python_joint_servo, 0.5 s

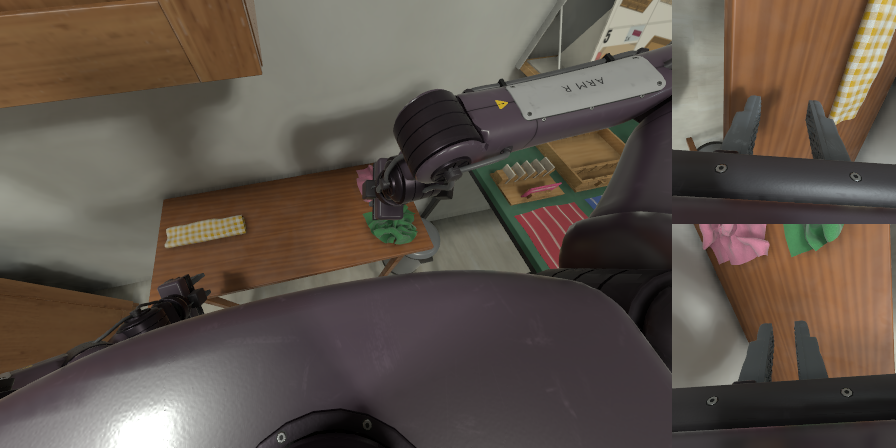R joints 107 49 -103 144 -83 -20 105, 381 -157 1020, 44 0 -90, -88 19 -43, 18. L joints 2 96 -73 134 21 -38 -6, 311 318 840, 58 0 -82, 81 10 57, 39. Torso joints 767. Base. Head -12 63. Camera 115 -11 1457, 44 -9 -89, -20 -98 0
right.servo_j([1.860, 0.854, -1.791, 2.507, -1.453, -0.341, 1.838])
right.gripper.move(0.018)
left.servo_j([0.030, 1.670, -1.272, 2.344, 0.367, -0.656, -0.103])
left.gripper.move(0.039)
torso.move(0.767)
base.move(0.000, 0.000, 0.000)
head.move(-0.201, 1.100)

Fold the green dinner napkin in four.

right.servo_j([1.933, 0.823, -2.005, 2.303, -1.279, -0.266, 1.986])
right.gripper.move(0.029)
left.servo_j([0.030, 1.669, -1.272, 2.344, 0.368, -0.657, -0.105])
